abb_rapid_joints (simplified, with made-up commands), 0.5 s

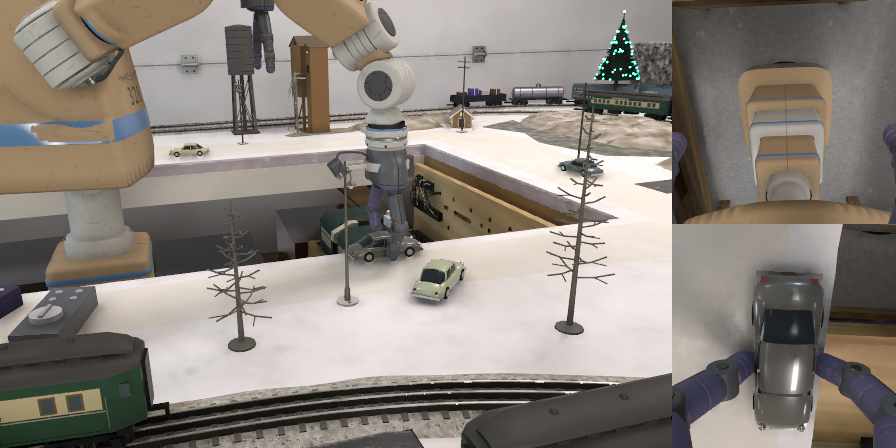R joints -57 147 28 85 -47 28 48, 448 -399 17, 0 1 -100, -1 100 1, 36, tips 0 -26 146, 0 27 147. L joints 156 -16 -128 77 -37 71 -73, 346 -4 269, 0 0 -100, 0 -100 0, 126, tips 0 75 146, 0 -74 147. Torso joints 451. Camera 149 -1171 315, 26 92 -30, 96 -28 -2
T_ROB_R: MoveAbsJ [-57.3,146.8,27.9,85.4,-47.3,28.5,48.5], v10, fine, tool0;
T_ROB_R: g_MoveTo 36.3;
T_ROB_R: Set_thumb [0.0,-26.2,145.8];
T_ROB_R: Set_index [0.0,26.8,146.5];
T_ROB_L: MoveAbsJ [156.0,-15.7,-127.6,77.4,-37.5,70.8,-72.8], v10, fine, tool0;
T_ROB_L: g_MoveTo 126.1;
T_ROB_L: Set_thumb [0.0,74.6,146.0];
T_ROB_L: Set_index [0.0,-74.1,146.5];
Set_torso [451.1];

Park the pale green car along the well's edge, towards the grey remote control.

T_ROB_R: MoveAbsJ [-57.3,146.7,27.8,85.4,-47.3,28.5,48.4], v10, fine, tool0;
T_ROB_R: g_MoveTo 60.2;
T_ROB_R: Set_thumb [0.0,-38.5,145.9];
T_ROB_R: Set_index [0.0,38.6,146.6];
